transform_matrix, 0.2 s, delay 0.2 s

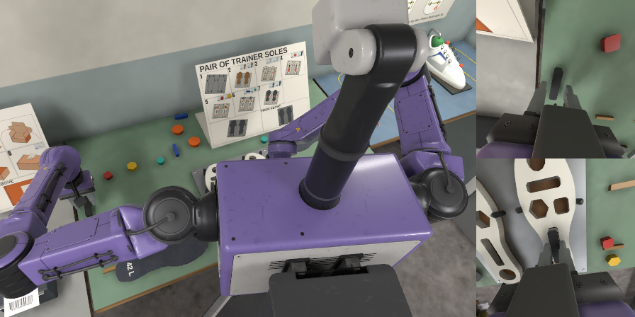R 344 -28 59, 0 0 -100, 31 -95 0, 17. L 337 554 37, 0 0 -100, 27 -96 0, 36. Base. Camera -231 190 968, 60 -10 -79, -10 -99 5
right matrix: 0.951 0.309 0.001 0.344 0.309 -0.951 0.002 -0.028 0.002 -0.001 -1.000 0.059; gripper: 0.017
left matrix: 0.963 0.268 0.000 0.337 0.268 -0.963 -0.001 0.554 0.000 0.001 -1.000 0.037; gripper: 0.036
base: 0.000 0.000 0.000

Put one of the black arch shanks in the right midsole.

right matrix: 0.951 0.309 -0.006 0.345 0.309 -0.951 0.006 -0.028 -0.004 -0.007 -1.000 0.049; gripper: 0.000
left matrix: 0.965 0.262 0.005 0.338 0.262 -0.965 -0.003 0.555 0.005 0.004 -1.000 0.022
base: 0.000 0.000 -0.001
